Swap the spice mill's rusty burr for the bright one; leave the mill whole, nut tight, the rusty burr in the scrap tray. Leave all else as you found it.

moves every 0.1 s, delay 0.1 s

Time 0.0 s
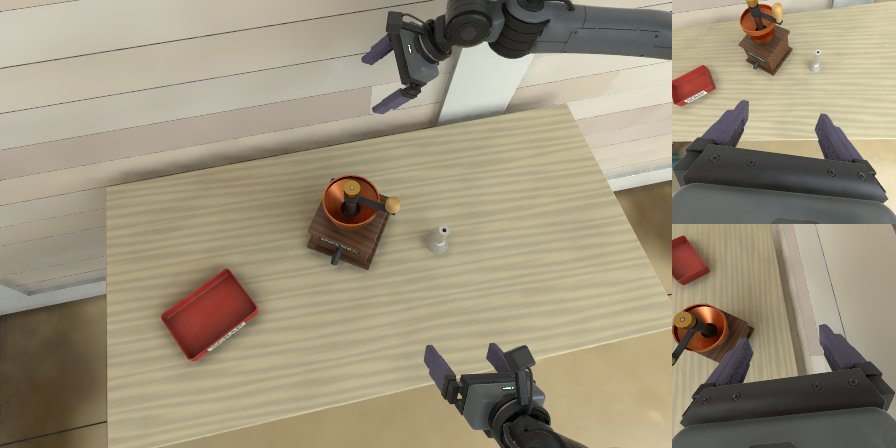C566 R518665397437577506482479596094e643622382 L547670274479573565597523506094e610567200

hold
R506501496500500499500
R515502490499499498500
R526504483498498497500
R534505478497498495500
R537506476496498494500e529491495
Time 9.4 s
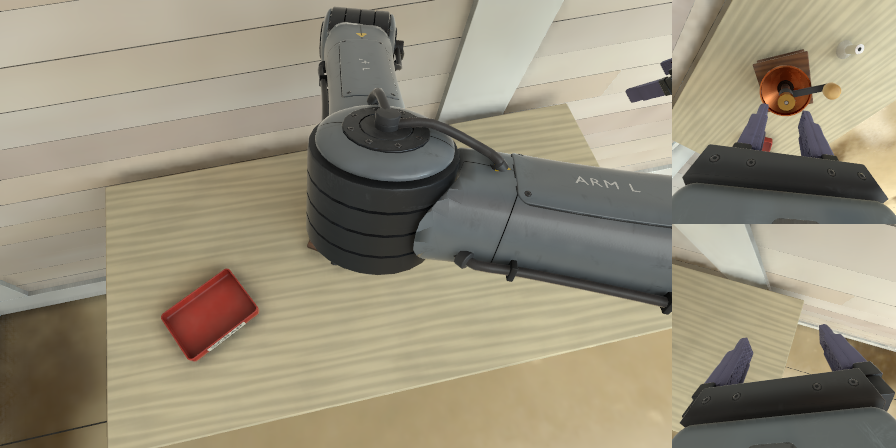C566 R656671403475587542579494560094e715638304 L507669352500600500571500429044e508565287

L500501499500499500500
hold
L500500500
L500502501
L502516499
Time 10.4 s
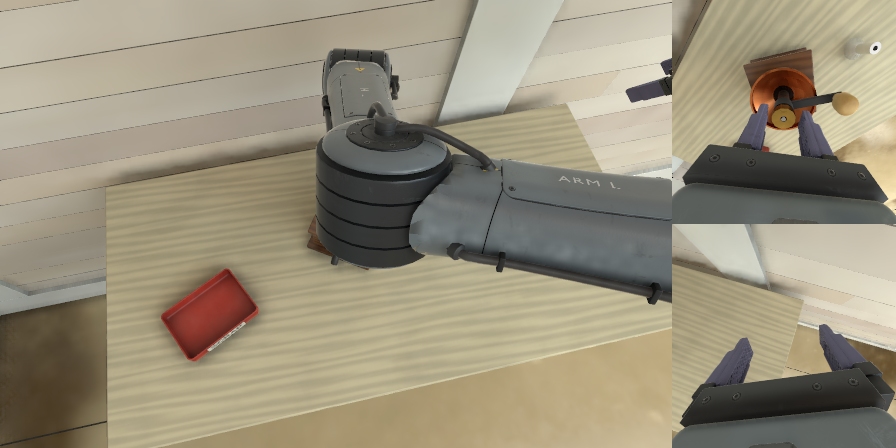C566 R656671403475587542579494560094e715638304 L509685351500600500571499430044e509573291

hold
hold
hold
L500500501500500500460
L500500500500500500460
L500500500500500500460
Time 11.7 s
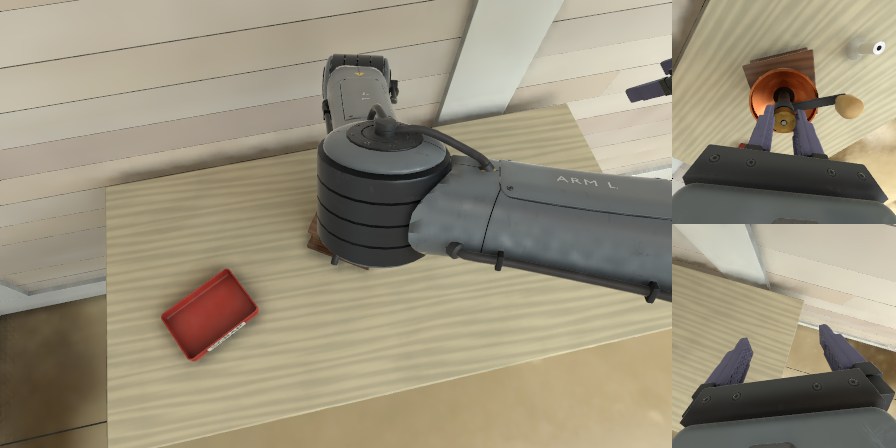C566 R656671403475587542579494560094e715638304 L509686351500600500576500435029e509573291

L500503500500454500500
L500503500500450500500
L500503500500449500500e500506498
L501503500500449500500
L501503500500450500500
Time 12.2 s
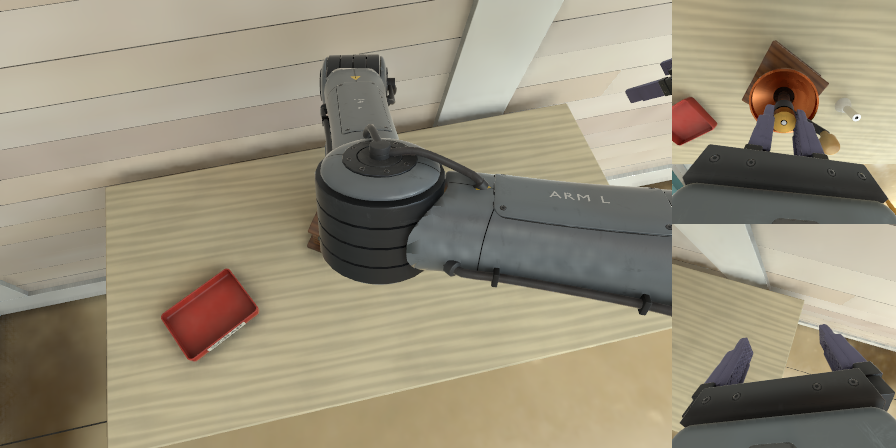C566 R656671403475587542579494560094e716639304 L508686351500600500598500521029e509577288

L501503500500450500500
L501502500500449500500
L501502500500449500500
L501501500500449500500
L501501500500450500500
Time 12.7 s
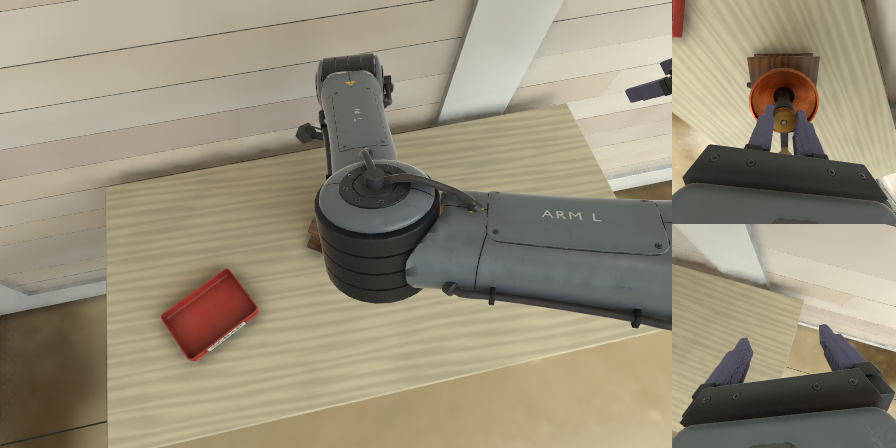C566 R656671403475587542579494560094e716639304 L508686351500600500538500593029e510582286

L501500500500450500500
L501500500500449500500e501504498
L501500500500449500500
L501500500500450500500
L501500500500450500500
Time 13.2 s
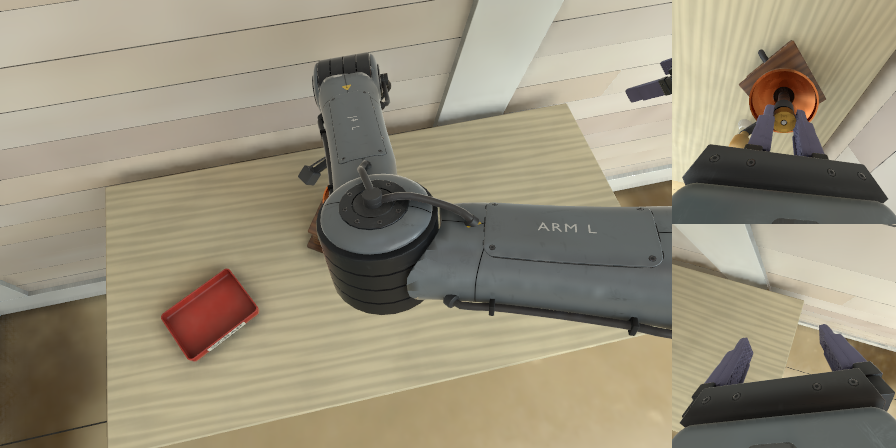C566 R656671403475587542579494560094e715639304 L508686351500600500445500584029e511586284

L501500500500450500500
L501500500500450500500
L501500500500450500500
L501500500500450500500e501503499
L501500501500450500500
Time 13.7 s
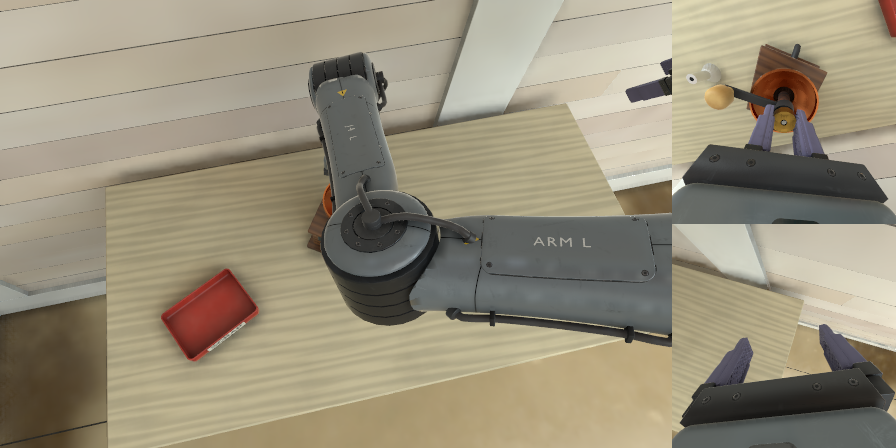C566 R656670403475587542579494560094e715638304 L508686351500600500400500503029e511590283

L501500501500450500500
L501500500500450500500
L500500500500450500500
L500500500500450500500
L500500500500462500500
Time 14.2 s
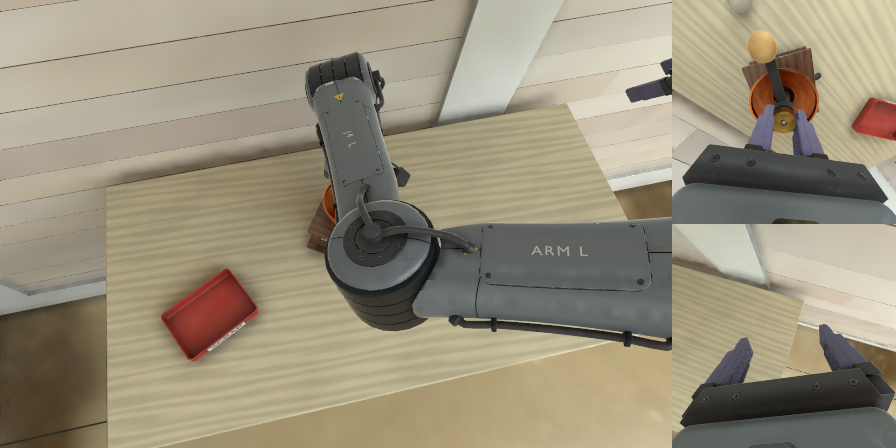C566 R656671403475587542579494560094e715638304 L509685351500600500441500419029e513594282

L500500500500482500500
hold
hold
L500500500500500500511
hold
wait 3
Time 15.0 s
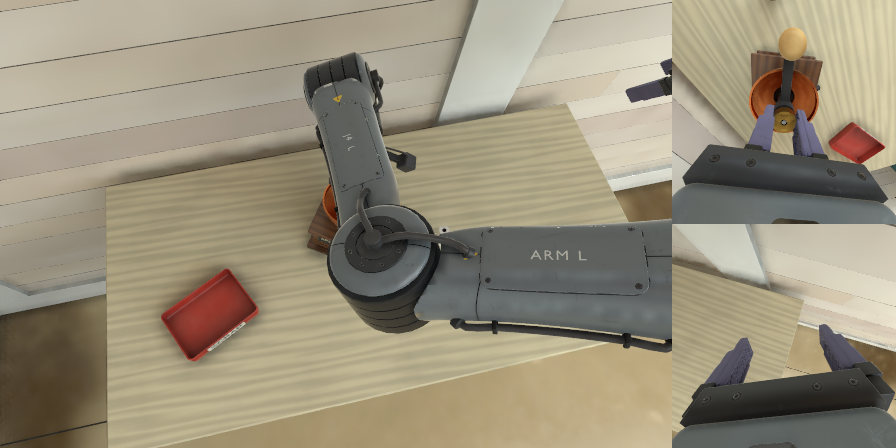C566 R656671403475587542579494560094e715638304 L509685351500600500455500411031e513594282

hold
L500500500500504500500
L500500500500522500500
L500500500500541500500e497492502
L500500500500549500500
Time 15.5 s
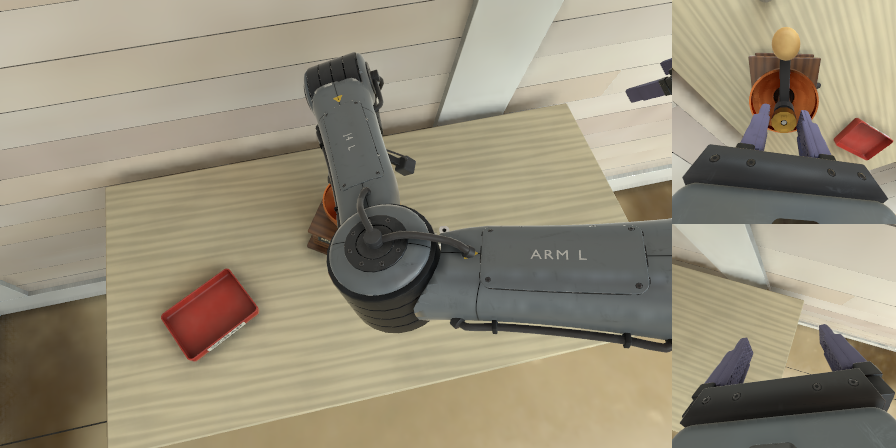C566 R656671403475587542579494560094e715639304 L509686351500600500435500424040e512593282

L500499500500551500500
L501500500500551500500
L500500500500550500500
L500500500500551500500
L500500500500551500500e498491503
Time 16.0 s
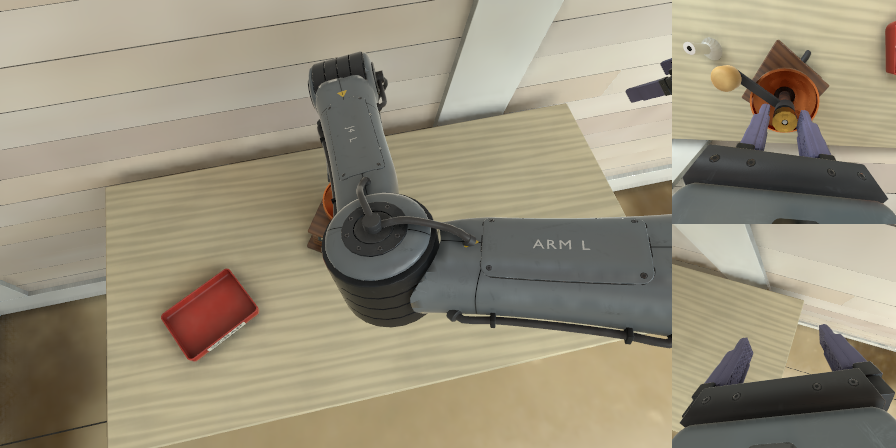C566 R656671403475587542579494560094e715639304 L509685351500600500401500512040e511589283

L500500500500550500500
L499500500500550500500
L500500500500551500500
L500500500500551500500
L500500500500551500500
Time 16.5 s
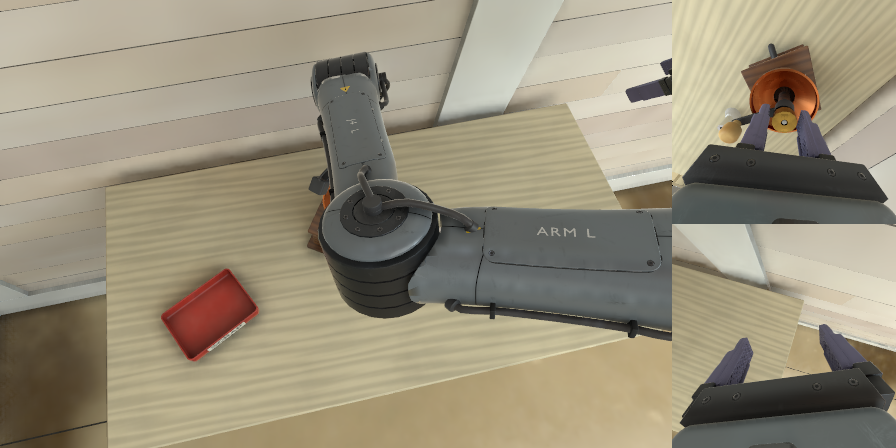C566 R656671403475587542579494560094e715638304 L509685351500600500455500589040e511585285

L500500500500551500500e498490503
L500500500500550500500
L500499501500550500500
L501500500500551500500
L500500500500551500500
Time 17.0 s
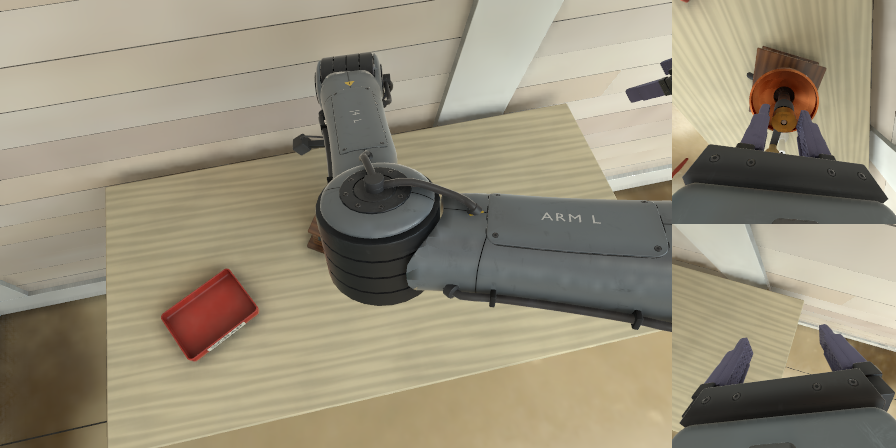C566 R656671403475587542579494560094e715638304 L509685351500600500549500587040e510581287

L500500500500551500500
L500500500500551500500e499491504
L500500500500550500500
L499499500500550500500
L500500500500551499500
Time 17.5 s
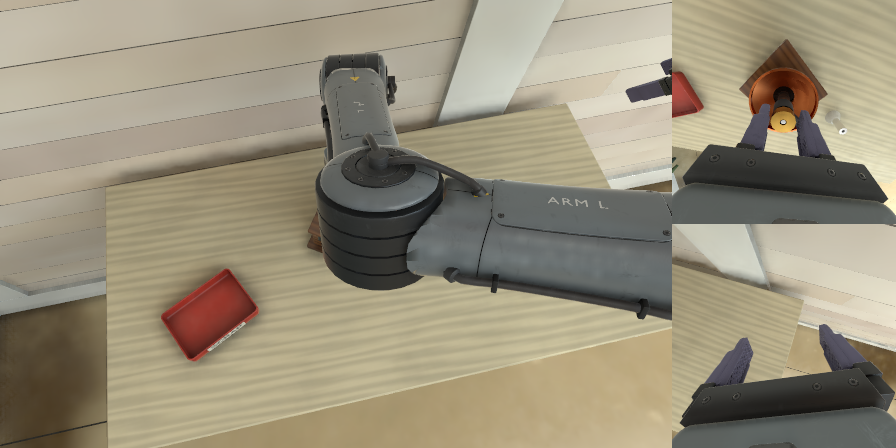C566 R656671403475587542579494560094e715638304 L509685351500600500600500508040e509577289

L500500500500551500500
L500500500500550500500e500489505
L500500500500551500500
L500500500500551500500
L501500499500547500500
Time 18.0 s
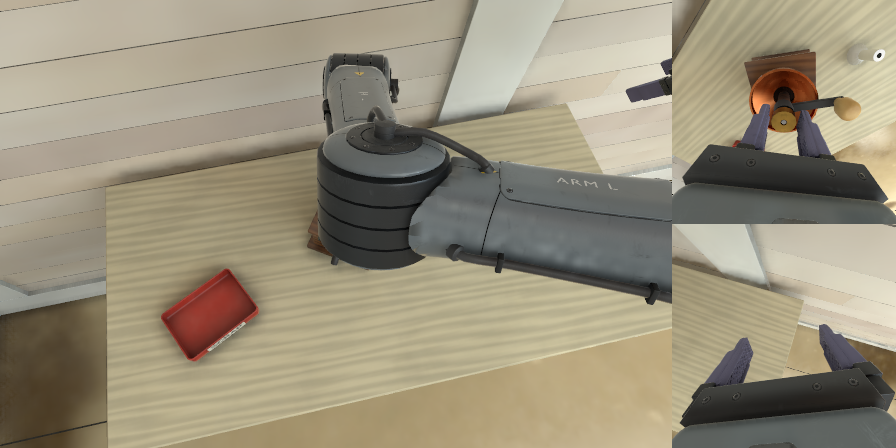C566 R656671403475587542579494560094e715638303 L508686351500600500562500421040e509572291

R500500500 L500499500500529500500
L499500500
hold
hold
L500500500500500500460
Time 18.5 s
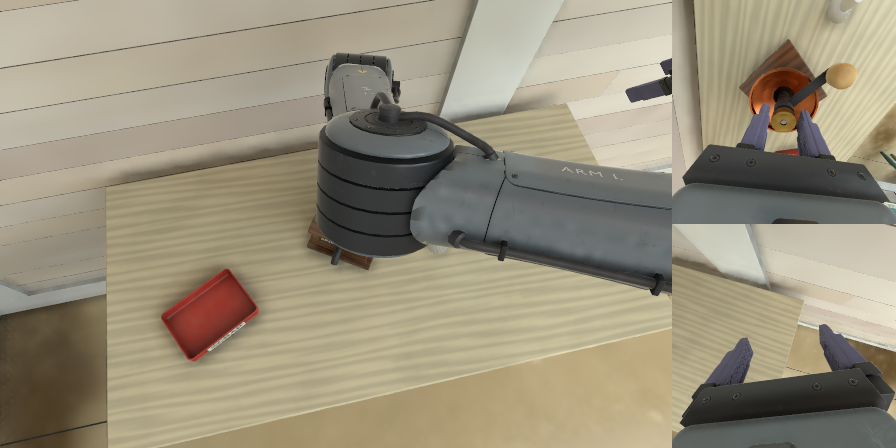C566 R656671403475587542579494560094e715638304 L509685351500600500530500405040e509571292

hold
hold
hold
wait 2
L500500500500496500500
L500500500500478500500
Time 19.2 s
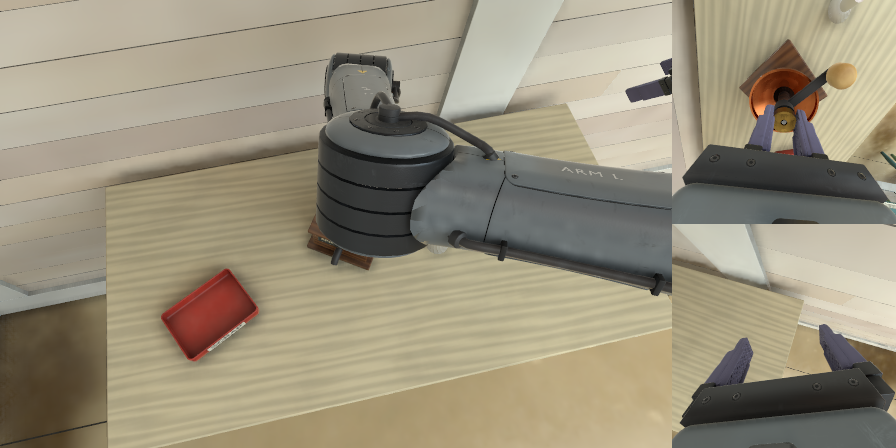C566 R656671403475587542579494560094e715638304 L509685351500600500531500405029e509571292

L500500500500459500500
L500500500500451500500
L500500500500449500500e500506496
L500500500500449500500
L500500500500450500500
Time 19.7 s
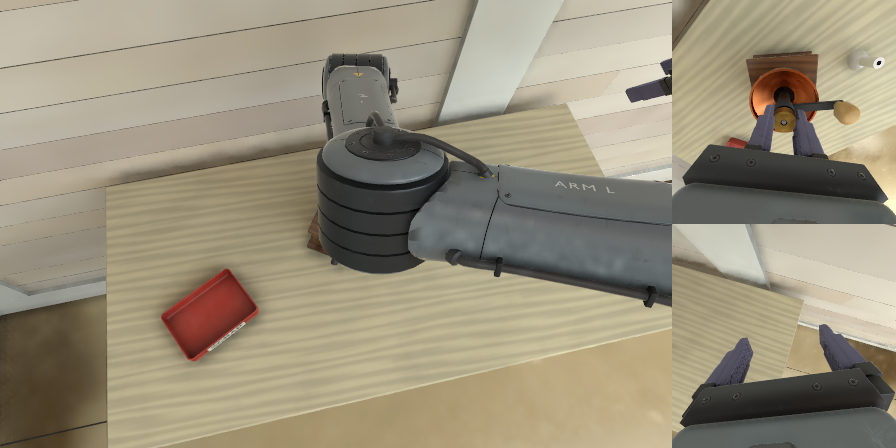C566 R656671403475587542579494560094e715638304 L508685351500600500591500458029e509575290

L500500500500450500500
L501500500500449500500
L501500500500449500500
L501500500500449500500
L501500500500449500500e500505497
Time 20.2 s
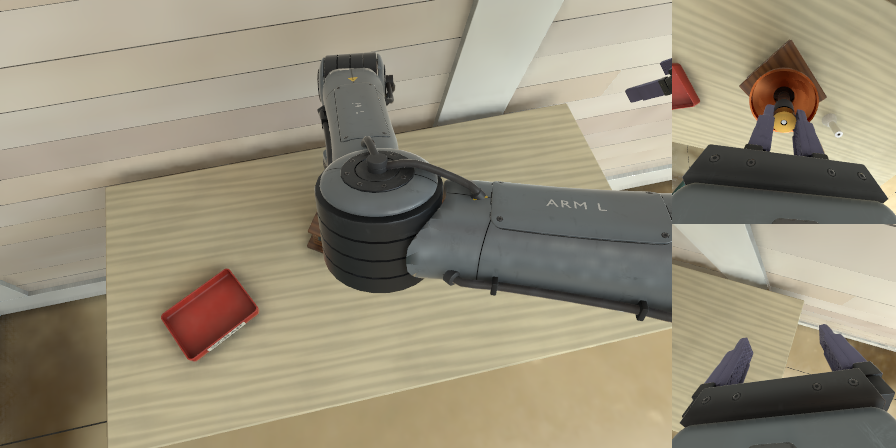C566 R656671403475587542579494560094e715638304 L508685351500600500586500552029e510580287

L501500500500450500500
L501500500500450500500
L501500500500449500500
L501500500500449500500
L501500500500449500500
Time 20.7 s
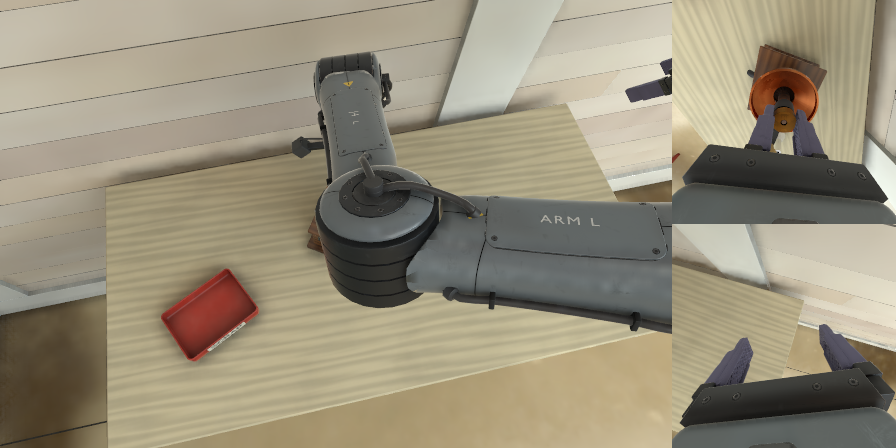C566 R656671403475587542579494560094e715639304 L508685351500600500505500600029e510584285

L501500500500449500500
L501500500500449500500e501504498
L501500500500450500500
L501500500500450500500
L501500500500449500500
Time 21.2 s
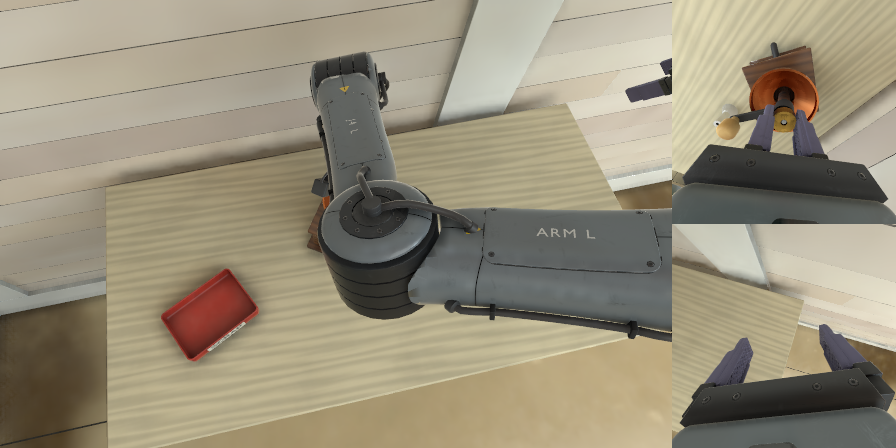C566 R656671403475587542579494560094e715638304 L508685351500600500420500559029e511588284

L501500500500449500500
L501500501500449500500
L501500501500449500500e501504500
L501500501500449500500
L500500500500450500500
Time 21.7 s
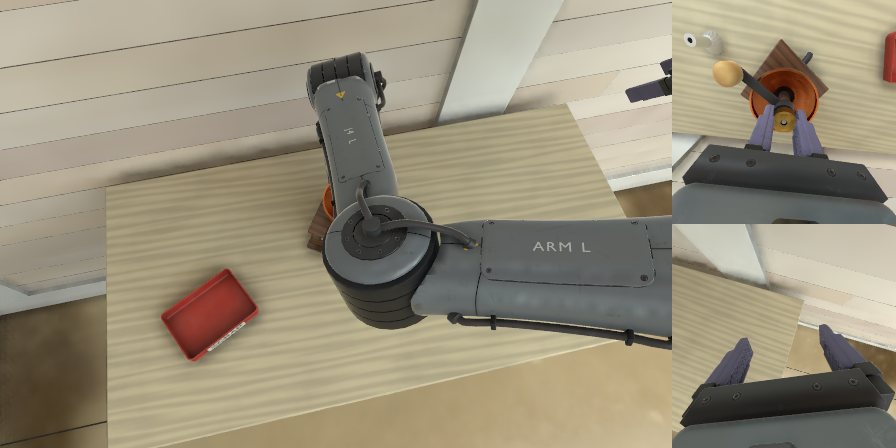C566 R656671403475587542579494560094e715639304 L508685351500600500406500466029e512591282

L500500500500450500500
L500500500500453500500
L500500500500471500500
L500500500500490500500
hold
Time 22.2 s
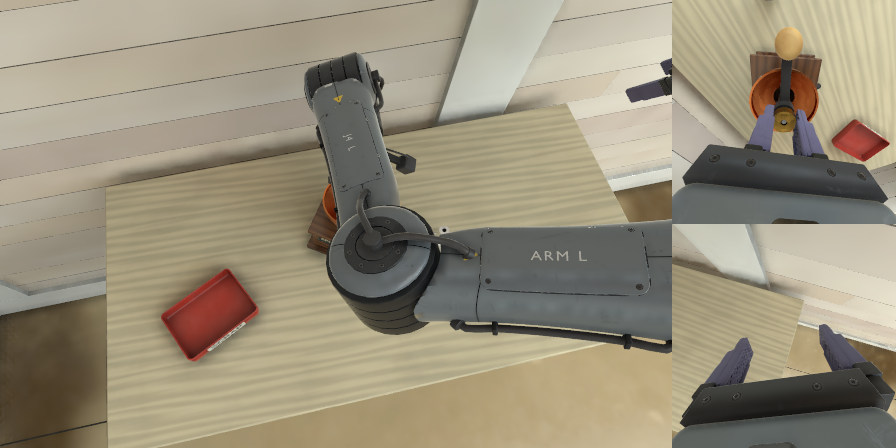C566 R656671403475587542579494560094e715639304 L509685351500600500454500411029e513594282

hold
L500500500500500500511
hold
hold
hold
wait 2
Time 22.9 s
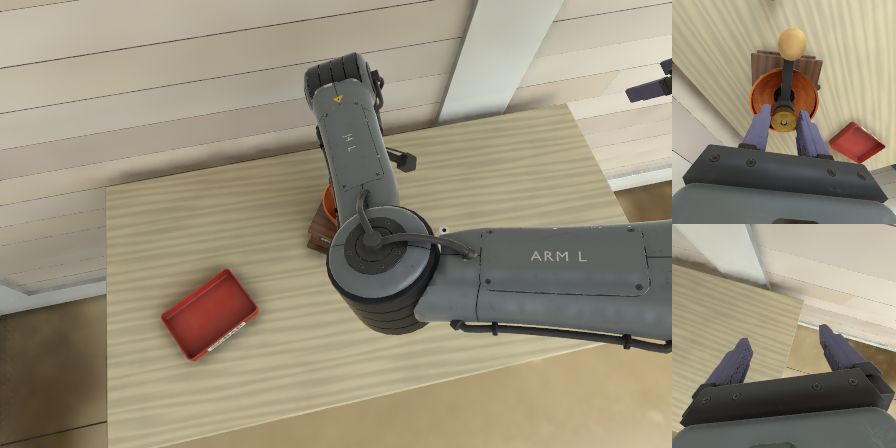C566 R656671403475587542579494560094e715639304 L509685351500600500454500411040e513594282

L500500500500504500500
L500500500500522500500
L500500500500541500500
L500500500500549500500e497491503
L500500500500550500500
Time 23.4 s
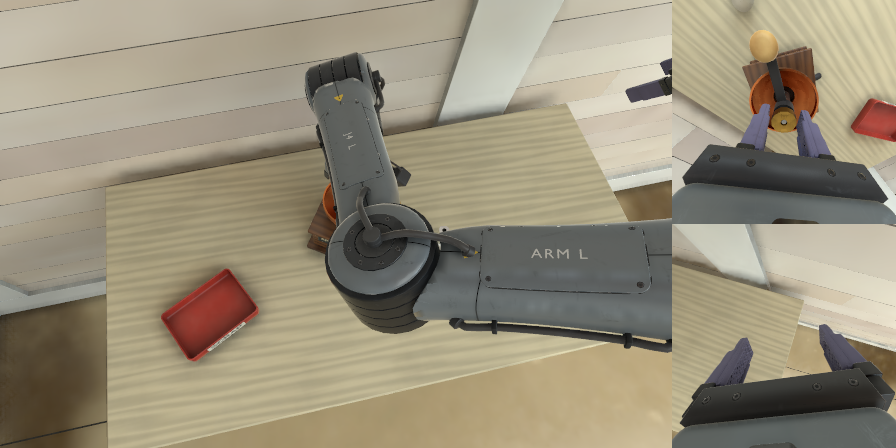C566 R656671403475587542579494560094e715639304 L509685351500600500416500446040e512592282

L500499501500551500500
L500500500500551500500
L500500500500550500500
L500500500500551500500
L500500500500551500500e498491503
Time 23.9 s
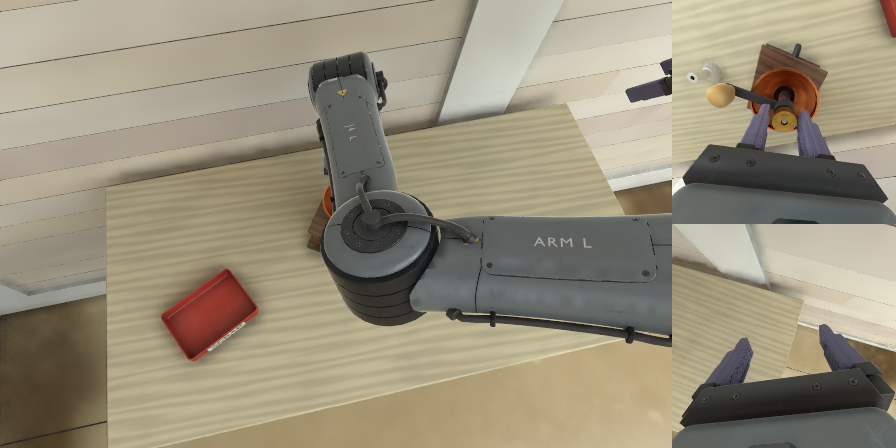C566 R656671403475587542579494560094e715638304 L509685351500600500408500540040e511589283

L500500500500551500500
L500499500500551500500
L500500499500550501500
L500500500500550500500
L500500501500551500500
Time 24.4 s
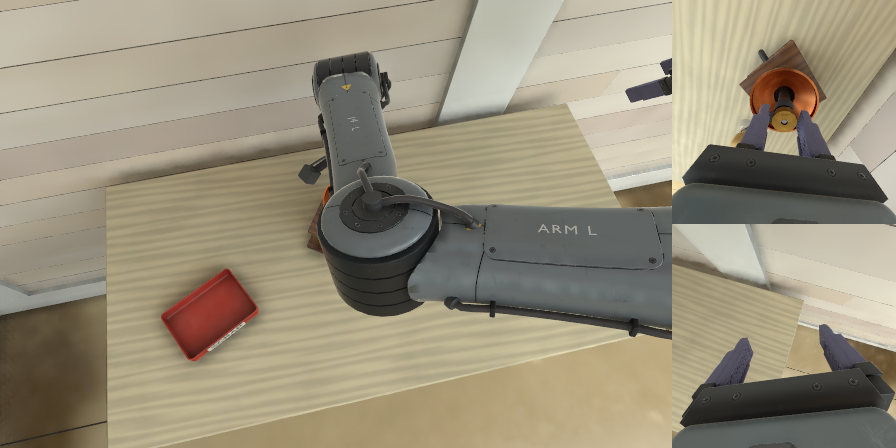C566 R656671403475587542579494560094e715638304 L509685351500600500482500598040e510585285

L500500500500551500500e498490503
L500500499500550500500
L500499500500550500500
L500500500500551500500
L500500501500551500500
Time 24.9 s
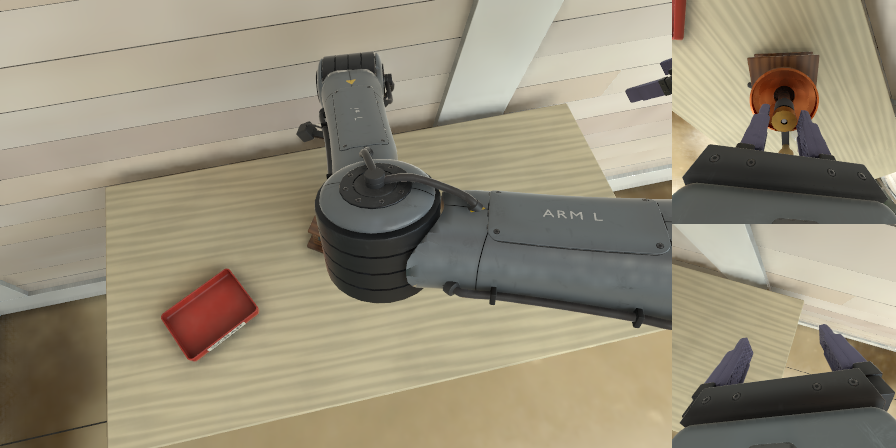C566 R656671403475587542579494560094e715638304 L509685351500600500572500569040e510580287

L500500500500550500500
L500500500500550500500e499490504
L500500500500551500500
L500500501500551500500
L500500499500550500500
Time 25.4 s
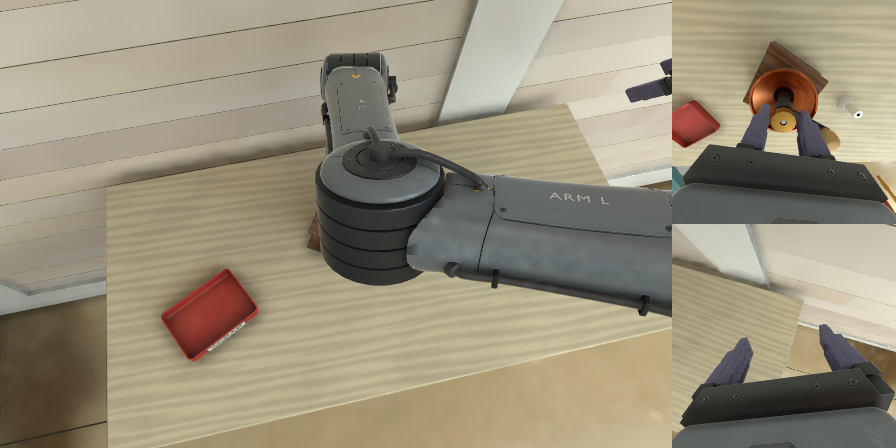C566 R656671403475587542579494560094e715638304 L509685351499600500598500479040e509576289

L500500500500551499500
L500500500500551500500
L500500501500550500500e500490507
Re500500500 L500500500500547500500
L500499500500529500500
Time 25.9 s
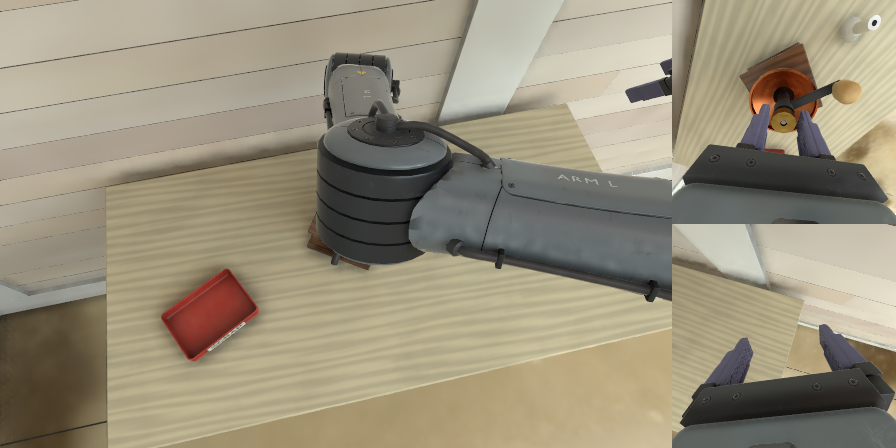C566 R656671403475587542579494560094e716639304 L509685351500600500538500408040e509571292

hold
L500501499500501500500
L500500500
L500500500500500500460
hold
hold
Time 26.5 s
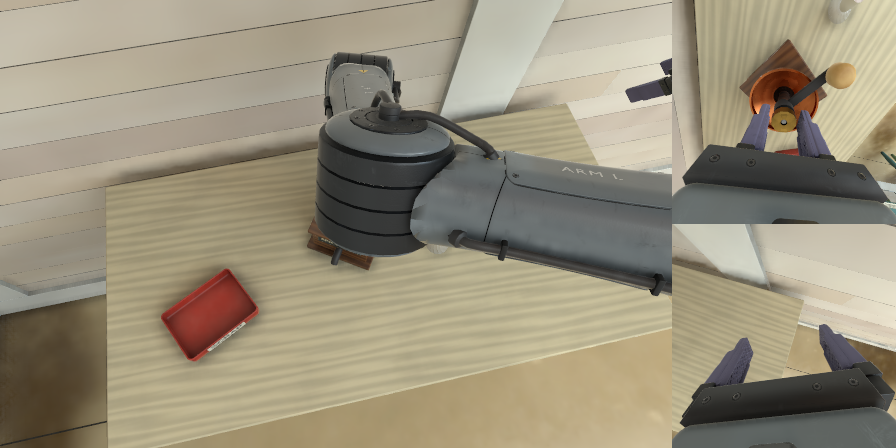C566 R656671403475587542579494560094e715638304 L509685351500600500530500405040e509570292

hold
hold
hold
L500500500500496500500
L500500500500478500500
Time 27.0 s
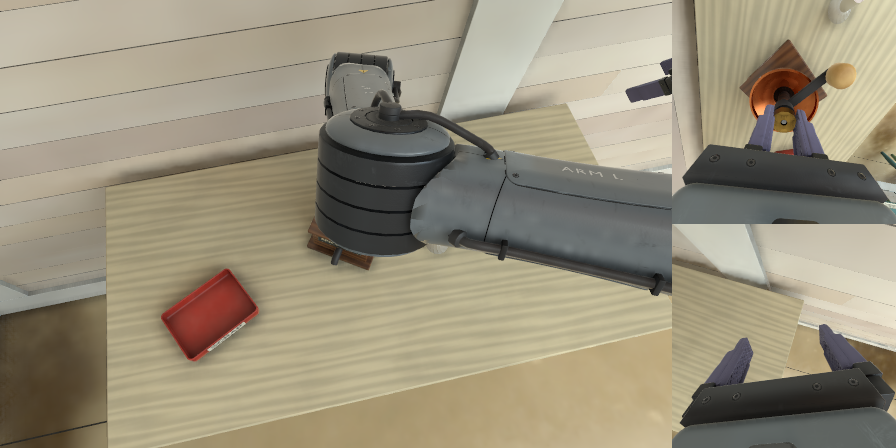C566 R656671403475587542579494560094e715638304 L509685351500600500533500406029e509570292

L500500500500459500500
L500500500500451500500
L500500500500450500500
L500500500500449500500
L500500500500449500500
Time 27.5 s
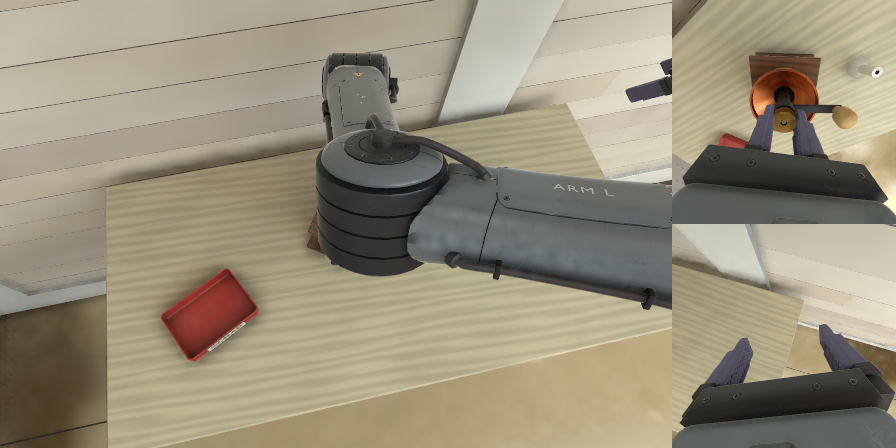C566 R656671403475587542579494560094e715638304 L508685351500600500594500467029e509576289

L500500500500449500500
L500500500500449500500e500504496
L501500500500450500500
L501500500500450500500
L501500500500449500500
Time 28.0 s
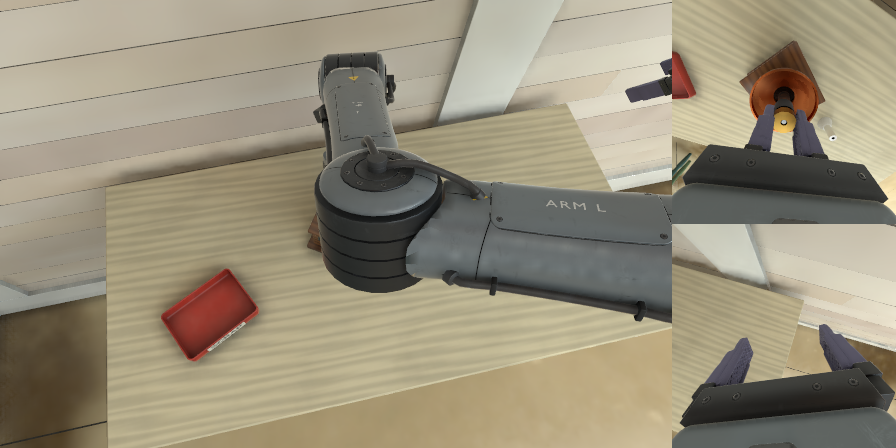C566 R656671403475587542579494560094e716639304 L508685351500600500580500560029e509580287

L501500500500449500500
L501500500500449500500
L501500500500449500500
L501500500500449500500
L501500500500449500500e501504498
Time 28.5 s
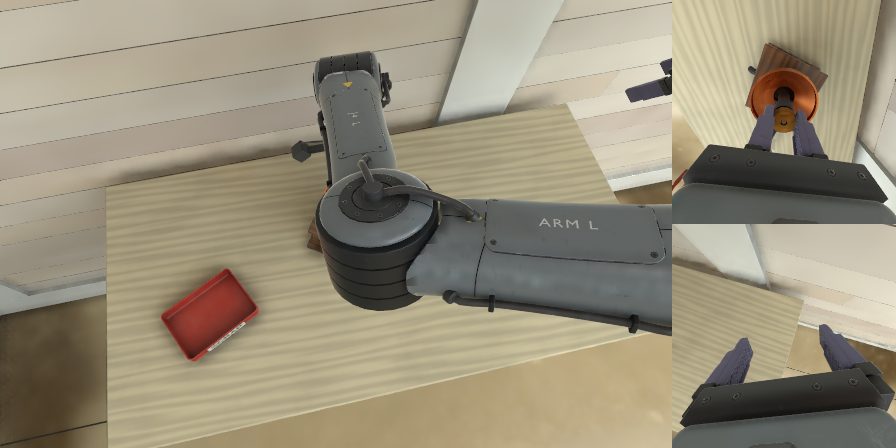C566 R656671403475587542579494560094e716639304 L508685351500600500494500600029e510584285

L501500500500450500500
L501500500500450500500
L501500500500449500500
L501500501500449500500
L501500501500449500500
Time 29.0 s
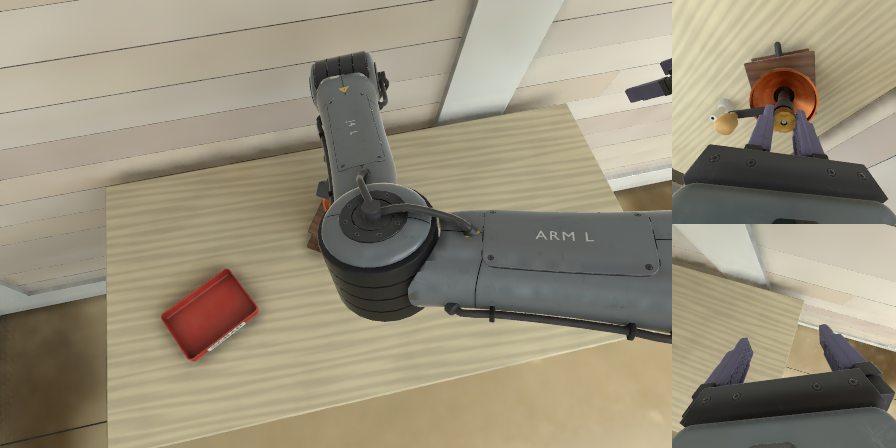C566 R656671403475587542579494560094e715639304 L508685351500600500414500551029e511588283

L501500501500449500500
L501500501500450500500e501503499
L501500501500450500500
L500500501500449500500
L500500501500449500500
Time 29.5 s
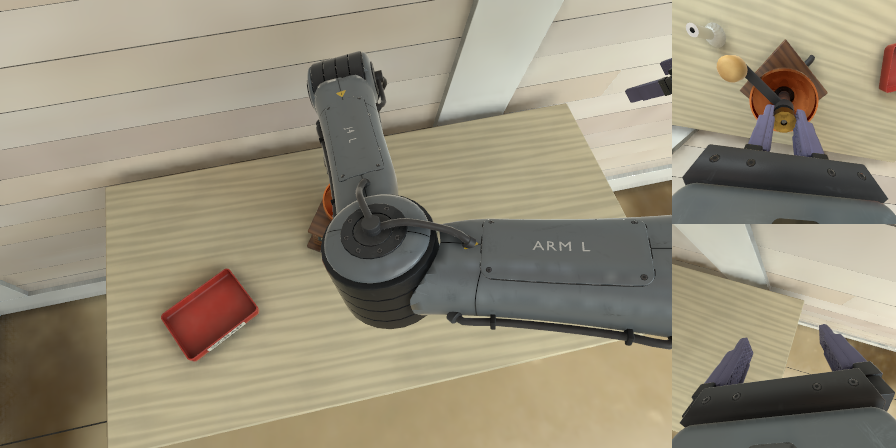C566 R656671403475587542579494560094e715639304 L509685351500600500410500457029e512591282

L500500501500449500500e500500501
L500500501500453500500
L500500500500471500500
L500500500500490500500
hold
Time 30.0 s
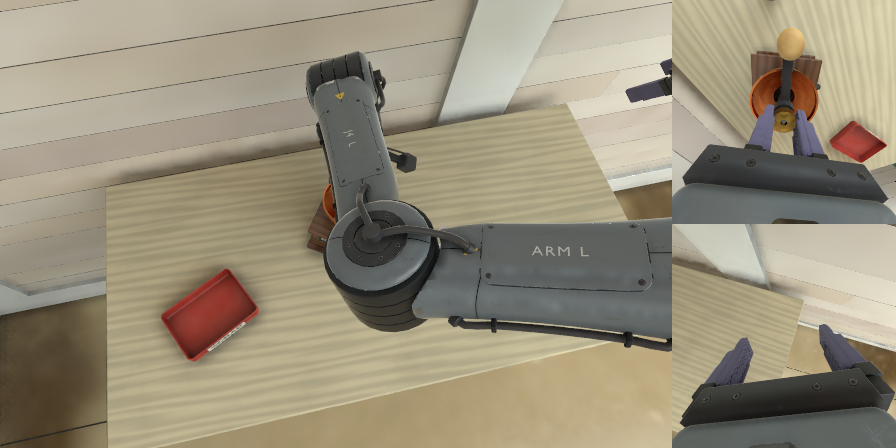C566 R656671403475587542579494560094e715639304 L509685351500600500454500411029e512592282

hold
L500500501500500500511
hold
hold
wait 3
L500500499500504500500
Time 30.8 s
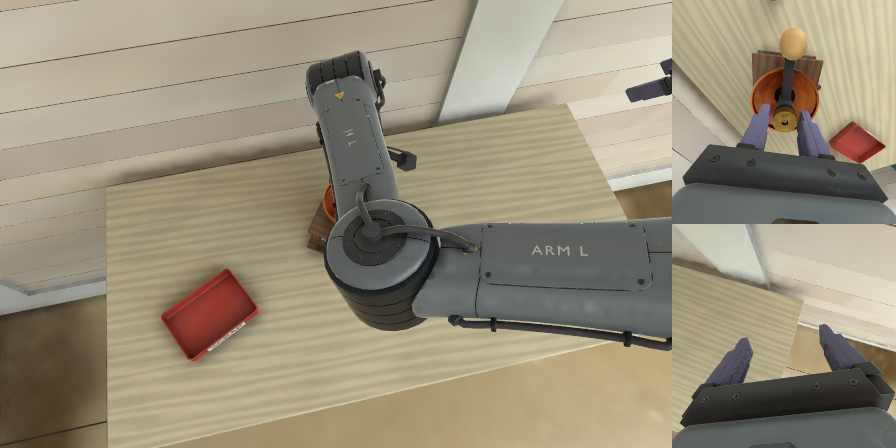C566 R656671403475587542579494560094e715639304 L509685351500600500454500411040e512592282

L500500499500522500500
L500500500500541500500e498492503
L500500500500549500500
L500499500500550500500
L500500499500551500500
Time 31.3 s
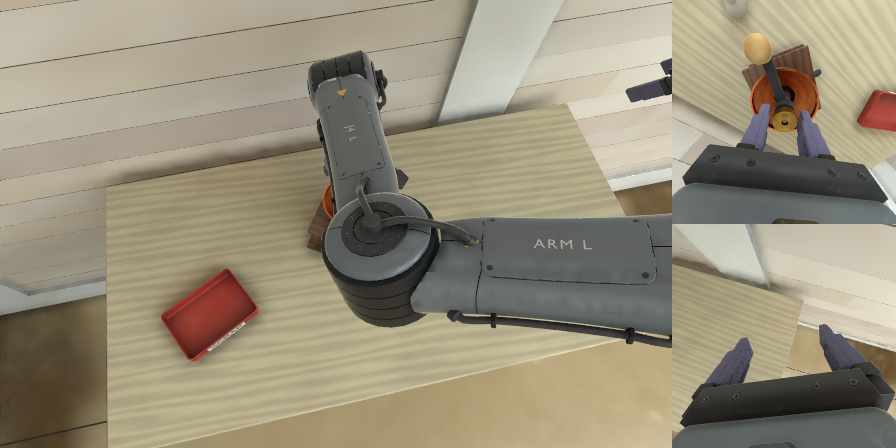C566 R656671403475587542579494560094e715638304 L509685351500600500411500454040e511589283

L500500500500551500500
L500500500500550500500e498492504
L500500500500551500500
L500500500500551500500
L500500500500550500500
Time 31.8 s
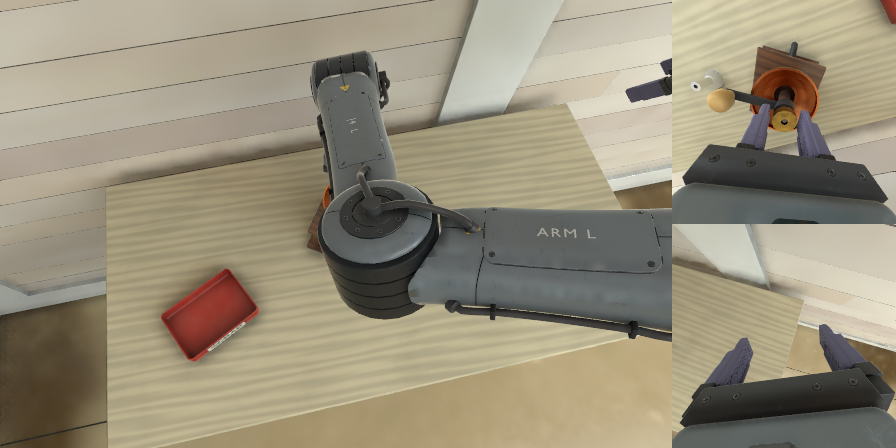C566 R656671403475587542579494560094e715638304 L509685351500600500413500549040e510585284

L500500500500551500500
L500500500500551500500e498491504
L500500500500551500500
L500499501500551500500
L500500500500550500500
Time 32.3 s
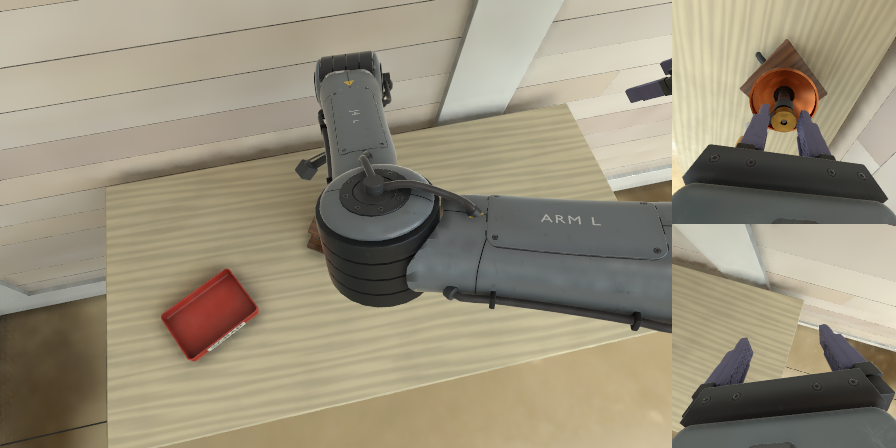C566 R656671403475587542579494560094e715639304 L509685351500600500492500600040e510581286

L500500500501550500500
L500500500500551500500e499490503
L500500500500551500500
L500500501500551500500
L500500499500550500500
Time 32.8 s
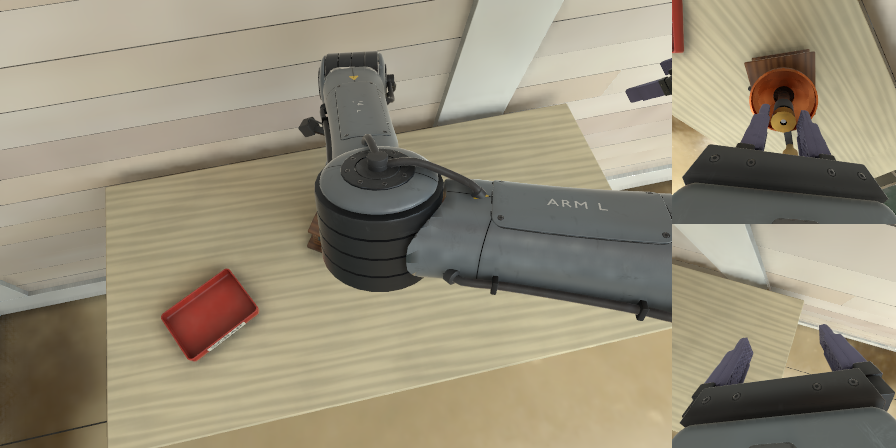C566 R656671403475587542579494560094e715638304 L509685351500600500579500562040e509577288

L500499500500550500500
L500500499500551500500e500489505
Re500500500 L500500500500551500500
L500500500500550500500
L501500500500550500500
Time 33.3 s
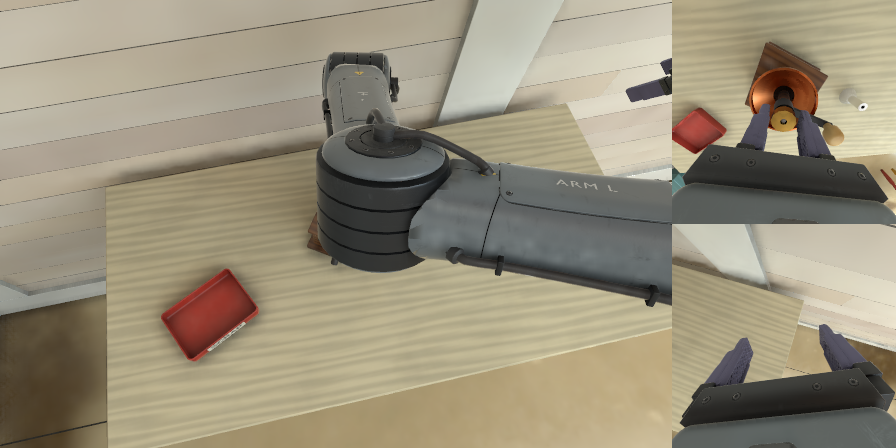C566 R656671403475587542579494560094e715639304 L508685351500600500595500469040e509572291

L500499500500551500500
L499500500500551500500e501487507
L500500500500547500500
L500500500500529500500
hold
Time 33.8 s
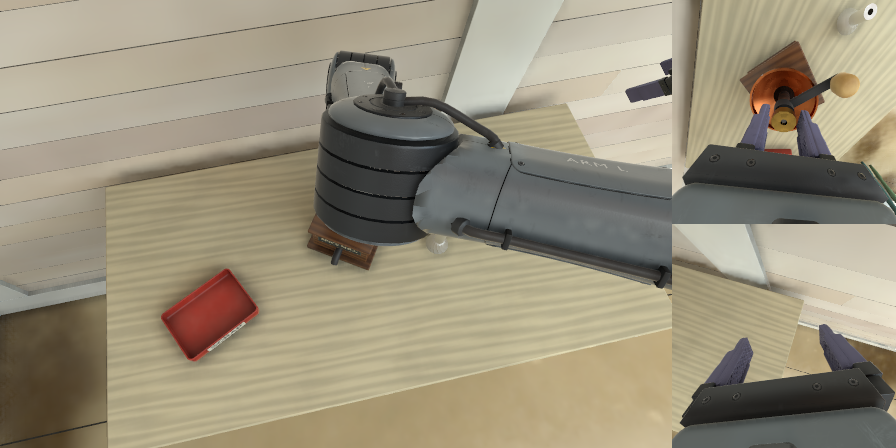C566 R656671403475587542579494560094e715639304 L509685351499600500534500406040e510567294

L500500500
hold
L500500500500500500460
hold
hold
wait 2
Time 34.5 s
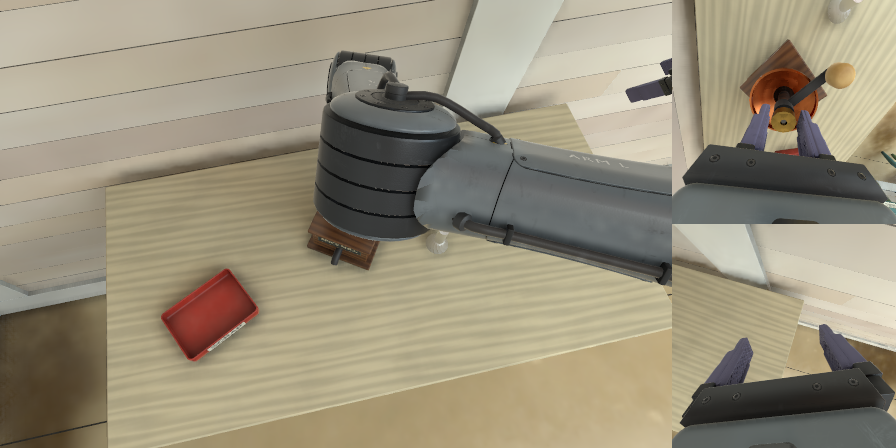C566 R656671403475587542579494560094e715639304 L509685351500600500530500405036e510567294

L500500500
L500500500500496500500
L500500500500478500500
L500500500500459500500
L500500500500451500500
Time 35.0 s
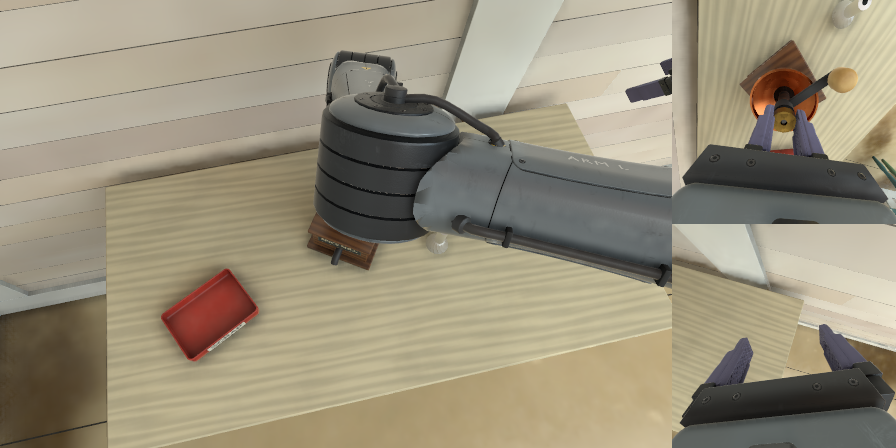C566 R656671403475587542579494560094e715639304 L509685351500600500552500415029e509569293

L500500500500449500500
L500500500500449500500
L500500500500450500500
L500500500500450500500e500506495
L500500500500449500500
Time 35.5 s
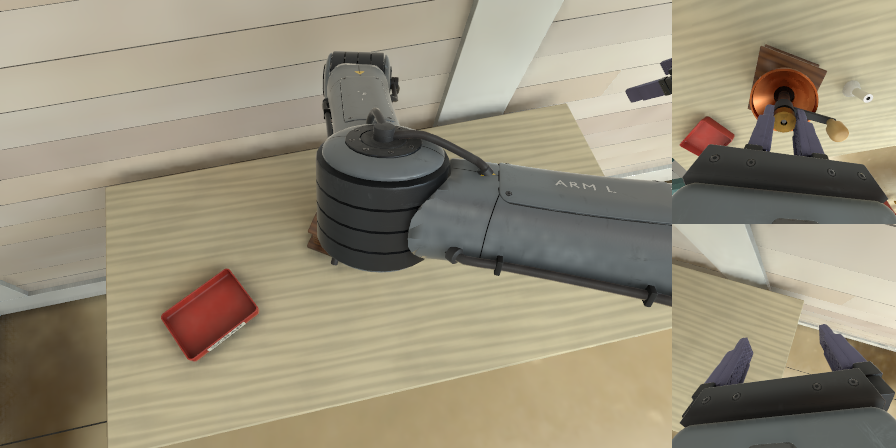C566 R656671403475587542579494560094e715639304 L508685351500600500600500495029e509574290

L501500500500449500500
L501500500501449500500
L501500500501449500500
L501500500500450500500
L501500500500450500500e501505497
